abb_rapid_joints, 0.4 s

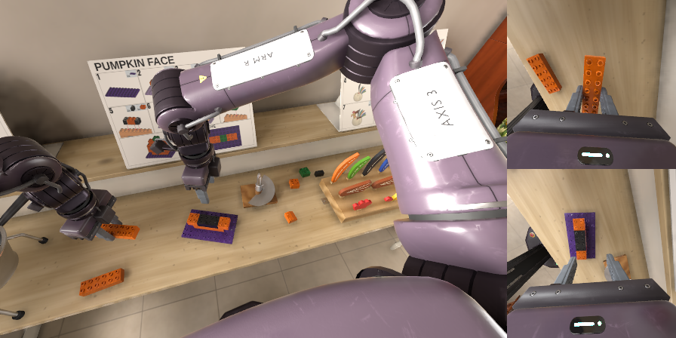R joints 118 12 -114 99 -68 24 109, 457 -13 163, 0 0 -100, 91 -41 0, 56. L joints 114 48 -128 105 -66 10 -151, 472 262 80, 0 0 -100, 91 -41 0, 31. Torso joints 679. Base. Camera 128 -23 606, 61 -22 -76, -34 -94 0
T_ROB_R: MoveAbsJ [117.9,12.3,-114.5,98.6,-67.9,23.8,109.4], vmax, fine, tool0;
T_ROB_R: g_MoveTo 56.3;
T_ROB_L: MoveAbsJ [113.6,48.4,-128.2,104.7,-66.5,9.8,-151.2], vmax, fine, tool0;
T_ROB_L: g_MoveTo 30.6;
Set_torso [678.5];
Set_base [0.0,0.0,0.0];

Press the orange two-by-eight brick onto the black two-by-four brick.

T_ROB_R: MoveAbsJ [121.6,26.8,-120.6,105.8,-68.1,22.5,97.2], vmax, fine, tool0;
T_ROB_L: MoveAbsJ [109.9,38.1,-122.3,107.5,-66.4,9.0,-138.9], vmax, fine, tool0;
T_ROB_L: g_MoveTo 0.3;
Set_base [-0.1,-0.1,0.0];
